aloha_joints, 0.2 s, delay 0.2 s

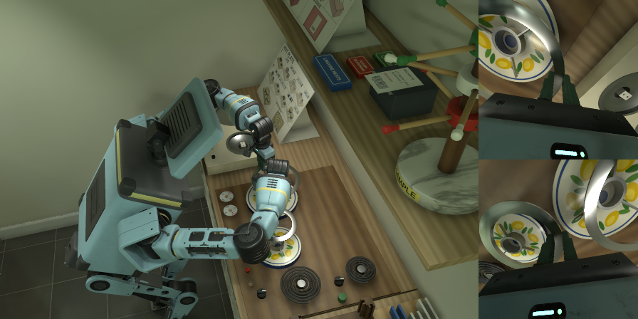R joints 140 31 -96 96 -77 90 -90, 535 -132 94, 1 0 -100, 42 91 0, 17. L joints 140 25 -96 93 -76 90 -93, 534 95 94, 0 0 -100, -34 94 0, 17. Torso joints 283. Base. Camera 231 -1163 1420, 12 70 -70, 97 -22 -6
[2.437, 0.438, -1.674, 1.622, -1.333, 1.572, -1.620, 0.15, 2.438, 0.538, -1.676, 1.677, -1.350, 1.574, -1.579, 0.15, 0.283, 0.000, 0.000, 0.000]

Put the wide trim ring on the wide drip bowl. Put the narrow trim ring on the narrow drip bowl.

[2.437, 0.468, -1.675, 1.594, -1.338, 1.584, -1.636, 0.00, 2.435, 0.475, -1.661, 1.642, -1.346, 1.579, -1.583, 0.00, 0.283, 0.000, 0.000, 0.000]
